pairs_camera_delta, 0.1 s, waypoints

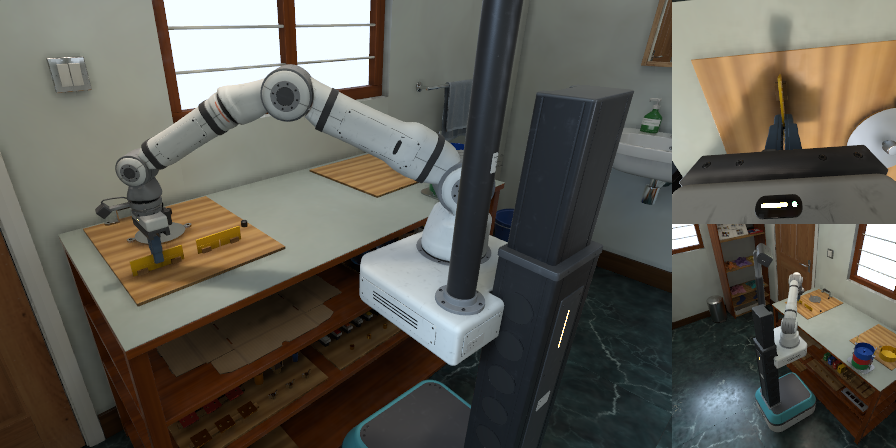R -428 78 1004, 0 90 44, -65 -33 68, 3. Base. Camera 541, -1 -90 -43

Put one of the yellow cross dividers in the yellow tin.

position x=+0 y=-3 z=-1 rotation rx=+0.0 ry=+0.6 rz=-0.2 grip=-3 | base forward=+0 left=+0 turn_left=+0.0
